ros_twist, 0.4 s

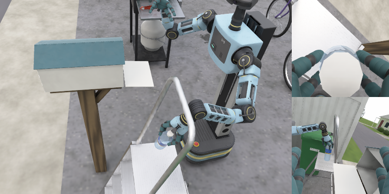R 442 -147 1291, 27 96 -7, 91 -23 35, 112, tips 19 -66 131, 19 66 131, -19 66 131, -19 -66 131. L 582 459 987, 50 -7 -86, 48 -81 34, 44, tips 19 29 130, 19 -31 131, -19 -32 131, -19 30 131. Camera 887 1066 1965, -20 -66 -73, -97 26 4

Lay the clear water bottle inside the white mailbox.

right_twist: {linear: {x: -0.001, y: -0.001, z: 0.000}, angular: {x: 0.00, y: 0.00, z: 0.00}}
right_gripper: {position: 0.112}
right_thumb: {thumb_x: 0.000, thumb_y: 0.000, thumb_z: 0.000}
right_index: {index_x: 0.000, index_y: 0.000, index_z: 0.000}
right_middle: {middle_x: 0.000, middle_y: 0.000, middle_z: 0.000}
right_ring: {ring_x: 0.000, ring_y: 0.000, ring_z: 0.000}
left_twist: {linear: {x: -0.079, y: -0.081, z: 0.095}, angular: {x: -0.54, y: 0.08, z: 0.46}}
left_gripper: {position: 0.030}
left_thumb: {thumb_x: 0.000, thumb_y: 0.000, thumb_z: 0.000}
left_index: {index_x: 0.000, index_y: 0.000, index_z: 0.000}
left_middle: {middle_x: 0.000, middle_y: 0.000, middle_z: 0.000}
left_ring: {ring_x: 0.000, ring_y: 0.000, ring_z: 0.000}
